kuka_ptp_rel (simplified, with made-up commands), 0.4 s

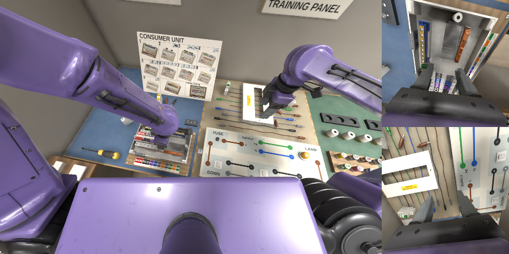R joints 125 77 63 125 -42 -113 5, 402 -300 190, -1 -1 -100, -98 20 1, 57. L joints 155 -5 36 137 -33 -38 163, 306 119 87, 5 21 -98, -98 19 0, 57. Torso joints 774. Base. Head 0 64. Camera 112 -1 619, 44 0 -90, -1 -100 0

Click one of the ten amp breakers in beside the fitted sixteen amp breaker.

R: PTP_REL {A1 0.06, A2 -0.01, A3 0.01, A4 0.11, A5 0.04, A6 -0.04, A7 0.14}
L: PTP_REL {A1 4.67, A2 6.64, A3 1.14, A4 1.07, A5 4.70, A6 -7.23, A7 -2.44}
